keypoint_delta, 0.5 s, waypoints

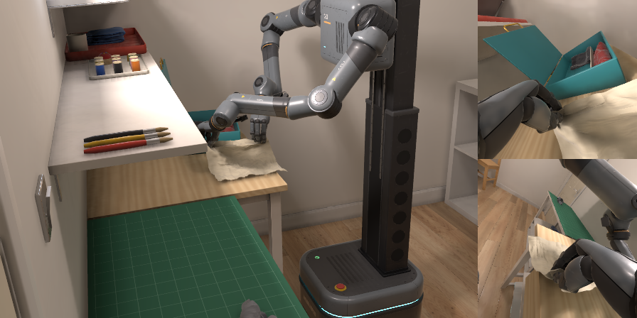R 52 726 1972, -4 99 -11, -26 -12 -96, 0, tips 14 46 120, 24 55 124, 6 57 124, -13 51 121. L -154 720 1916, -15 97 21, 59 26 -77, 0, tips 16 -46 121, 24 -56 124, 6 -54 124, -13 -51 121. Base. Camera 1581, -2 38 93, 100 6 0

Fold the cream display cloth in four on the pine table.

R509496478502501503500500494t505516493i499488495m500493497r500500500 L505496475500500499500500499t503483492i499514494m500505497r500500500 B500500500
